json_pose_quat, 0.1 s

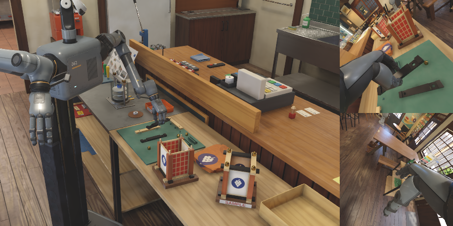R 417 -503 554, 0 -1 -100, 64 -77 0, 96, tips 17 -13 122, 29 106 123, 6 107 125, -18 107 121. L 286 417 142, -1 0 -100, -94 33 1, 20, tips 17 -29 124, 25 -66 124, 6 -64 125, -13 -42 57. Base. Camera 1273 -1203 1149, -44 78 -45, 87 50 2
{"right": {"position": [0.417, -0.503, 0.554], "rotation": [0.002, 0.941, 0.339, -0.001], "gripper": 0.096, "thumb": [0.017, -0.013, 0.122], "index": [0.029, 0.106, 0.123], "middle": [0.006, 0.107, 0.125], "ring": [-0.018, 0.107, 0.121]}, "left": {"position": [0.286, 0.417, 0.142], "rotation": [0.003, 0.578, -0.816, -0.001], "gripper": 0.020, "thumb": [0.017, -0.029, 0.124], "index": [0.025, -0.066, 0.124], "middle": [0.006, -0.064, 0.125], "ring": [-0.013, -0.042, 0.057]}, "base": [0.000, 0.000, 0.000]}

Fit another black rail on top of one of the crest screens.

{"left": {"position": [0.323, 0.383, 0.164], "rotation": [0.003, 0.642, -0.767, -0.001], "gripper": 0.005, "thumb": [0.018, -0.038, 0.121], "index": [0.025, -0.061, 0.123], "middle": [0.006, -0.059, 0.123], "ring": [-0.013, -0.041, 0.057]}}
